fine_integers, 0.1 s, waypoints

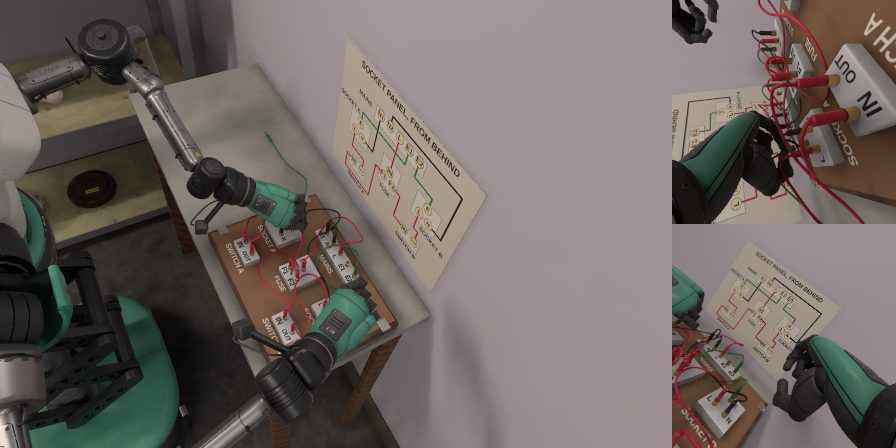R 568 -391 170, 53 24 -81, 74 34 58, 5, tips 17 32 106, 18 62 108, 6 44 75, -10 40 66, -21 39 59. L 606 -120 82, 73 26 -63, -34 94 -1, 0, tips 17 -38 106, 20 -55 108, 7 -45 63, -10 -42 56, -22 -42 51. Base. Camera 312 -644 900, 35 46 -82, 87 -48 10
56768,-39130,16960,14634,22835,7330,521,1736,3232,10608,1809,6151,10758,629,4354,7465,-1026,4032,6607,-2117,3916,5938,60584,-11979,8205,-3932,22238,1711,0,1736,-3766,10583,1984,-5453,10804,666,-4534,6251,-1008,-4225,5629,-2194,-4192,5115,0,0,0

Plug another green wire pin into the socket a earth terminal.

56812,-39109,16858,14639,22921,7291,527,1738,3243,10609,1803,6160,10762,620,4344,7386,-1037,3955,6621,-2169,3922,5901,59577,-12255,8052,-4379,23251,574,0,1831,-4241,10329,2041,-4853,10457,669,-4438,6314,-1016,-4241,5596,-2158,-4199,5128,-22,21,13
